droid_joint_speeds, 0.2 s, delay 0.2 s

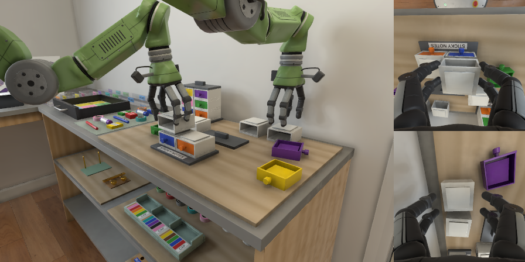R joints -3 47 16 30 37 -113 -141, 678 -163 83, 0 0 -100, -100 -3 0, 86, tips 18 -51 147, 18 51 147, -18 51 147, -18 -51 147. L joints -26 -17 43 97 112 158 46, 405 37 104, 9 -7 -99, 3 100 -7, 72, tips 18 44 146, 18 -44 147, -18 -43 147, -18 44 147. Torso joints 709. Base. Camera 9 -479 275, 66 69 -32, 72 -70 -2

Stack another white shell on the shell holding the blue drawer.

[0.00, 0.00, 0.00, 0.00, 0.00, 0.00, 0.00, 0.32, 0.000, 0.000, 0.000, 0.000, 0.000, 0.000, 0.000, 0.000, 0.000, 0.000, 0.000, 0.000, 0.01, -0.03, -0.01, -0.03, 0.16, -0.19, 0.16, 0.55, 0.000, 0.011, 0.003, 0.000, -0.014, 0.004, 0.000, -0.012, 0.005, 0.000, 0.011, 0.004, 0.001, 0.000, 0.000, 0.00]
